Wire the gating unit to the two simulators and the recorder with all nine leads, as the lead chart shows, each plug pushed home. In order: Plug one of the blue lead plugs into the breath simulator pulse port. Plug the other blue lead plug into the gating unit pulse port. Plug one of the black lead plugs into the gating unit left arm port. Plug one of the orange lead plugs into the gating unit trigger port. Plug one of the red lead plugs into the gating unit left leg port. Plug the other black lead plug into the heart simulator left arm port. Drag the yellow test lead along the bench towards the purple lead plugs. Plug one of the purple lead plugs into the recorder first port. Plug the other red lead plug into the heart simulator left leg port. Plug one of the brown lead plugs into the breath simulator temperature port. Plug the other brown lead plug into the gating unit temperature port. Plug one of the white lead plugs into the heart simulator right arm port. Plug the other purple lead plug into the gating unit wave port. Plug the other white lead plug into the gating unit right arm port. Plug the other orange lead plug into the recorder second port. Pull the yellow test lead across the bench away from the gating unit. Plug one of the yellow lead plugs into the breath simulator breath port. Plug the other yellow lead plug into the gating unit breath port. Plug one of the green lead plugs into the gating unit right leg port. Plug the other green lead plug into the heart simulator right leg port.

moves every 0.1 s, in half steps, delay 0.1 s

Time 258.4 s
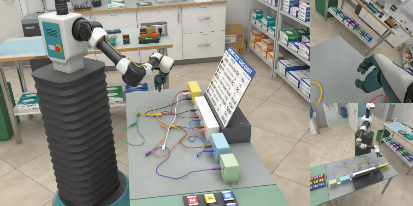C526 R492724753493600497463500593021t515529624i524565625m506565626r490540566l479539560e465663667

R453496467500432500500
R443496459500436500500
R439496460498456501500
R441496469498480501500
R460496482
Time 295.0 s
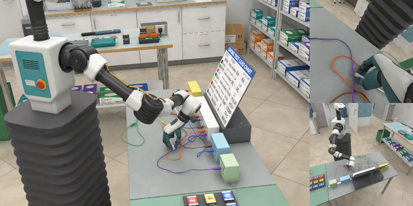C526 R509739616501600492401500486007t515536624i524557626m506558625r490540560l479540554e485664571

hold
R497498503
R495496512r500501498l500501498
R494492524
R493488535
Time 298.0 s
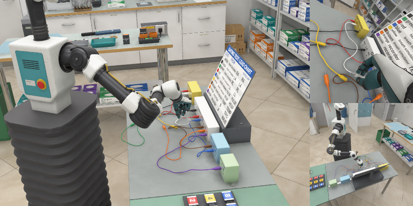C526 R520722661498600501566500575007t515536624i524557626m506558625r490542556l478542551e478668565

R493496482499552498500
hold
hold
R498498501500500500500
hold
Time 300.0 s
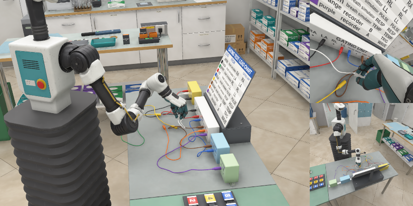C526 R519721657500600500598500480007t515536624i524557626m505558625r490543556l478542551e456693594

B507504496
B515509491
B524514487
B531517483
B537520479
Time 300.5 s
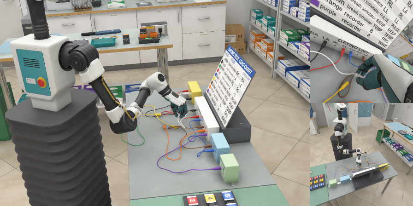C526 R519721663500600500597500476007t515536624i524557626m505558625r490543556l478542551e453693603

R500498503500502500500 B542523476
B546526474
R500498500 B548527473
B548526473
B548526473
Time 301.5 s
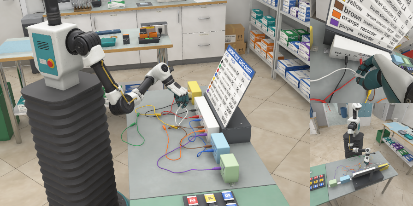C526 R525721691500600500591500458007t515536624i524557626m505558625r490543556l478542551e449693643

B517510490
Rt503522491i497486494m500491495 B509506494
hold
hold
hold
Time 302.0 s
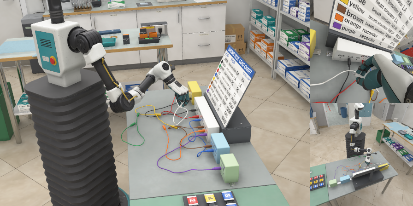C526 R525721693500600500590500456007t515536624i523557626m506558625r490543556l478542551e449693646

hold
hold
hold
hold
hold
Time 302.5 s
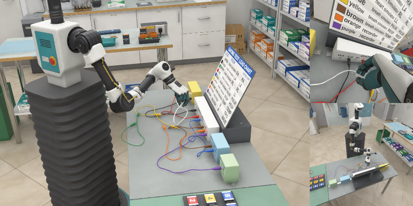C526 R525721693500600500590500456007t515536624i523557626m506558625r490543556l478542551e449693647

hold
R504500510502512499500
R508502522502528499500
R509506529502544499500
R509508529503554497500
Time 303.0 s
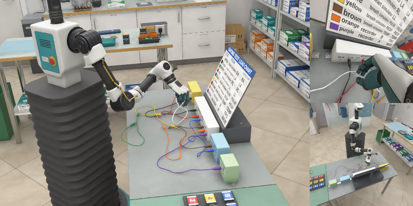C526 R527722696500600501581501442007t515536624i523557626m506558625r490543556l478542551e449693656

R507510526502558496500
R507512523502560496500
R506514522502562496500
R507514520503562495500
R508516522500560494500
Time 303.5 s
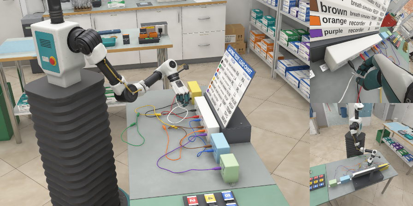C526 R529726702505600502541500409007t515536624i523557626m506558625r490543556l478542551e453690675

R508520522500556494500
R510524518500544497500
R511526512500528497500
R507516508502514499500
hold
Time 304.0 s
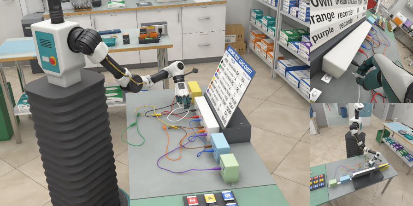C526 R532733706508600500509500400007t515536624i523557626m506558625r490543556l478542551e459683686

hold
hold
hold
R500498500
R506498500500504497500
R510498499500508497500
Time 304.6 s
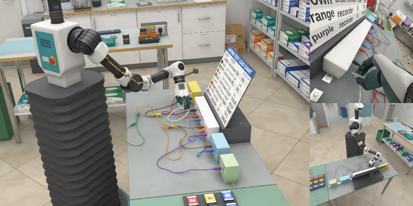C526 R533733706508600501509500400007t515536624i523557626m506558625r490543556l478542551e459683687

R510498499500506497500
R508496501t503524491i498487495m500490495
R508496501
R510496499
R510496499
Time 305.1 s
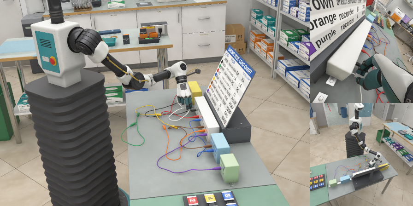C526 R536733706510600501505500400007t515536624i524556626m507558625r490543556l478542551e462680689

R510496502
R510496502
R510496502
R510494502
R511494504
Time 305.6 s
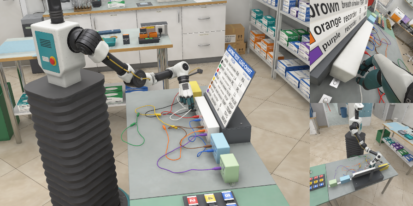C526 R538733706509600500505500400006t514536624i524557626m507558625r490543556l478542551e464678691

R511494504
R510496505
R508496503
hold
hold
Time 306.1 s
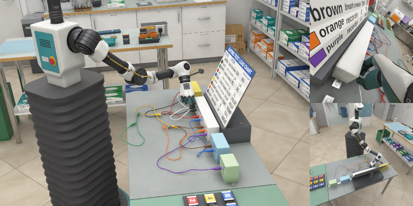C526 R540733707509600500505500400006t514536624i524557626m507558625r490543556l478542551e465676692

R498496501
hold
hold
hold
hold
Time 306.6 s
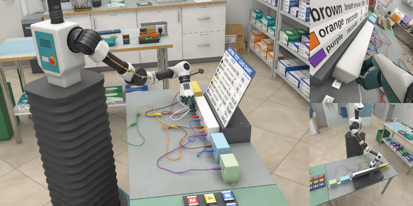C526 R540733706509600500505500400006t514536624i524557626m507558625r490543556l478542551e465677691

hold
R497496500500500500500
hold
hold
hold
R497496500
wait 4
Rt502518493i497491496m499492496r500499501l500499501
R498496501t501506498i499499499m499499499r500498504l500499503
Rt501497499i500505499m499504500r500498508l501498507
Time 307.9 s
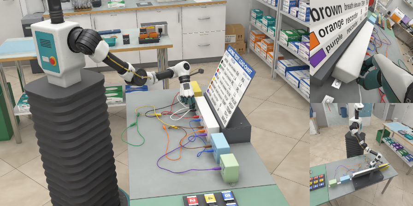C526 R540733707509600500505500400008t514535624i524558626m507558625r490542558l478541552e465677691

Rt501496500i500505500m500504501
R497496500500500497500t501495500i500504500m500504501
Rt500497500r500500502l500500502
R490498498500498497500t500499500r500500502l500500502
R482500497500494497500m500502500
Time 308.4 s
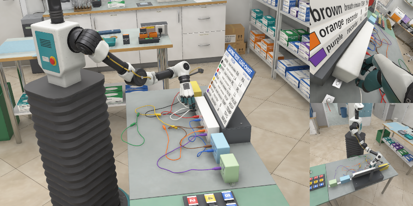C526 R539733707511599501505500400017t515531624i524563625m506562625r490540565l479539559e464678691

R479500497500494497500i500499500
R482500497500494497500
hold
hold
hold
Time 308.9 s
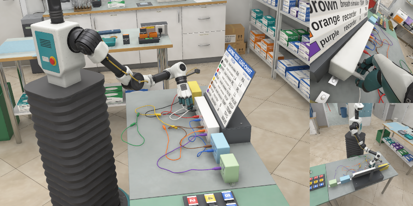C526 R537734706512599501509500400017t515531624i524562625m506563625r490541566l479539560e460681688

R496498501t500504500i500495500m500496500
R494498500
R496498498t500504500i500494500m500495500
R499498498t500499500i500499500m500495500
R501496502m500495500
R505496503m500495500
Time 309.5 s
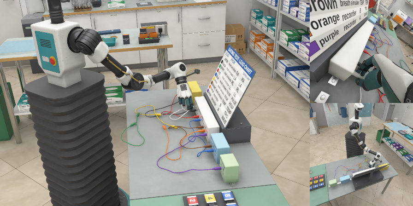C526 R536734706512599501509500400010t515532625i524559626m506557625r490541566l479539560e460681688

R510496505m500495500
R512494508t500507498i499494498m500497498
R515494508t501519494i498489496m499492495r500500497l500500498
R518492508t503529488i497484494m499487492l501500497
R519492510t504530487i496483493m499485492r500500497
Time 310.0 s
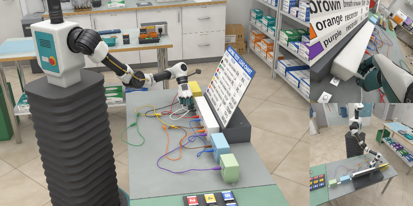C526 R538734707511599500509499400007t514535624i524558626m506555625r490541564l479539559e462679690

R522492510r500500497l501501497
hold
R515492508i498482493r500500497l500500498
Rr500500497l500500498
hold
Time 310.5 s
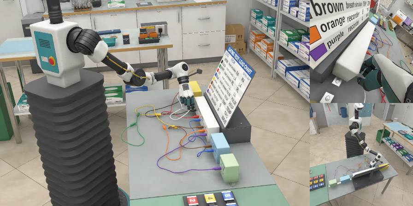C526 R539734707511599500509499400005t511537623i521559626m500555625r491541560l479540555e463677691

Rr499501497l500501498
R514492509
R516492512
R519490513r500501499l500501499
R519488513
R519486510
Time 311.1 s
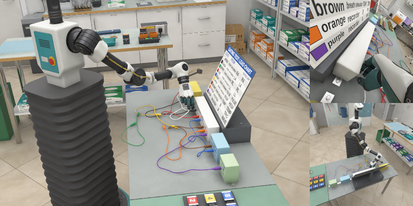C526 R539734708511599500509499400005t511537623i521559626m500556626r490542557l478541552e464676692

R519486507
R518490503
R520494501
R518496503
R511498506
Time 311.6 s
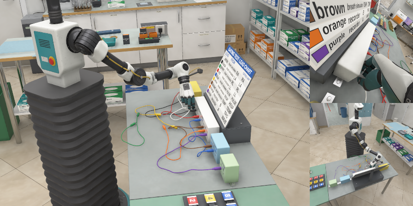C526 R540734707511599500509499400005t511537623i521559626m500556626r490542556l478542551e464677692

R511498509
R512496514
hold
R511492509
R511492506
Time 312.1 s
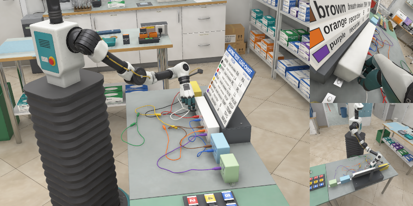C526 R540734707511599500509499400005t511538623i521559626m500556626r490542556l478542551e464676692

hold
hold
R504494505i499481492r500501499
R496496501502500499500t506519493i500486495m505489494r500500501l501499501
R496498501500500500500t504504499i501496498m506500498r500499503l501498505
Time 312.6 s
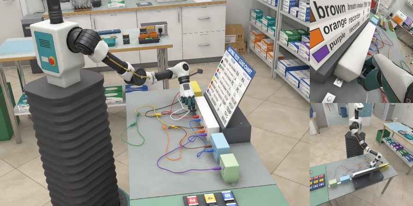C526 R540734707512599501509500400005t512537623i521559626m500556626r490542556l478542551e464678691

R494494500t503493501i502505499m504508499r500498508l500499505
R485476495500494500500t502491501i501506499m502508499r500499505l500499504
R471458485500486500500t501491501i501505499m501507500
R456456474498468501500t500496501i501502500m501503501r500500502l500500502
R453466467498450504500l500500502
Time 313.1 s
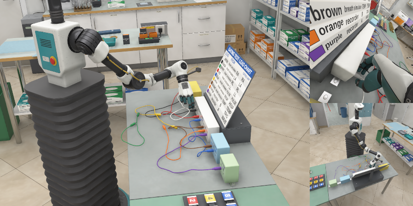C526 R536729706511599501515500401022t515528624i524565625m506565625r490540563l478540557e458685683

R455476467498438507500t500501500m500499500r500500502
R461484470498434507500r500500502
R462488472497434505500l501500501
R461490470495436504500
R461490470495436504500
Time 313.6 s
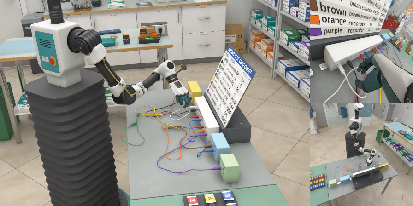C526 R526725698505600504564500423022t515529625i524565625m506565625r490540566l479540559e447694661

R460492469495436504500
R452492463495436504500
R446494459495442504500
R445496461497460503500
R451496465498478501500
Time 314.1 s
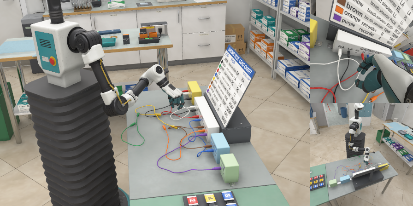C526 R514724689500600501594500466022t515529624i524565625m506565625r490540566l479540560e439693634

R469496479
hold
hold
hold
R500498503
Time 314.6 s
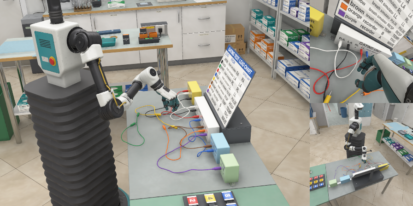C526 R509723685500600500596500471022t515529624i524565625m506565625r490540566l479540560e438691628

hold
R500500503
hold
hold
hold
B498498500
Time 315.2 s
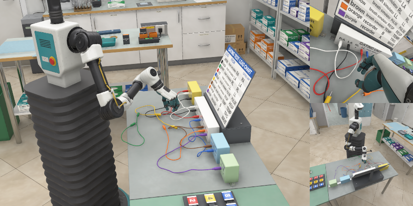C526 R509724685500600500596500471022t515529624i524565625m506565625r490540566l479540560e438691629

B493493500
B486486501
B480480501
B477477501
B476477501
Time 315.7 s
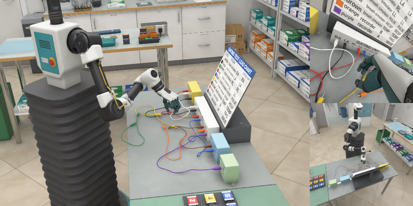C526 R511724676500600500596500471022t515529624i524565625m506565625r490540566l479540560e440691617

B480480501
B485486501
B493494501
hold
hold
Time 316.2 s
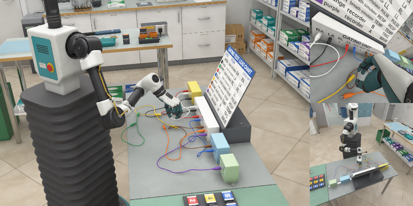C526 R512724665500600501596500472022t515529624i524565625m506565625r490540566l479540560e440692610

hold
hold
hold
hold
hold
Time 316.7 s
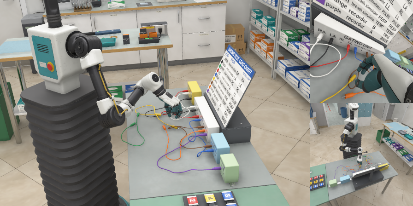C526 R512724665500600500596500472022t515529624i524565625m506565625r490540566l479540560e441691609

hold
hold
hold
R488498492502490499500
R476500481504476499500
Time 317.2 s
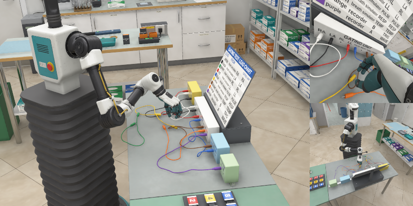C526 R512724666500600501596500472022t515529624i524565625m506565625r490540566l479540560e440691607

R468502475504462499500
R466504476507452499500
R466506479507450499500
R469510482508452501500
R474514488507460502500
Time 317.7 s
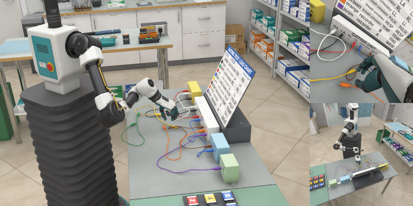C526 R505725659500600505600499507022t515529624i524565625m506565625r490540566l479540560e448666579

R479518494504470502500
R487512498501484502500
hold
hold
hold
